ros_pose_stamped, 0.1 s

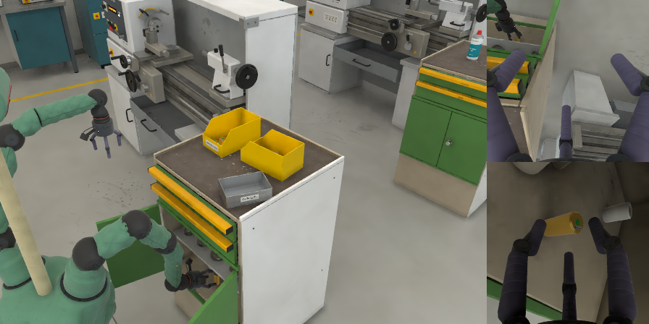R 470 -479 68, 69 -53 -50, 40 -31 87, 59. L 492 -56 740, 0 0 -100, 0 100 0, 102. Camera -917 -927 1707, 82 17 -55, 19 -98 -1
right_pose: {position: {x: 0.4697, y: -0.4787, z: 0.0681}, orientation: {x: 0.777, y: 0.383, z: 0.221, w: 0.448}}
right_gripper: {position: 0.0586}
left_pose: {position: {x: 0.4918, y: -0.0555, z: 0.7401}, orientation: {x: 0.000, y: -1.000, z: -0.001, w: 0.001}}
left_gripper: {position: 0.1020}

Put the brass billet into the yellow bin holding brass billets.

right_pose: {position: {x: 0.4921, y: -0.4957, z: 0.0621}, orientation: {x: 0.778, y: 0.383, z: 0.220, w: 0.447}}
left_pose: {position: {x: 0.4920, y: -0.0558, z: 0.7400}, orientation: {x: 0.000, y: -1.000, z: -0.001, w: 0.000}}
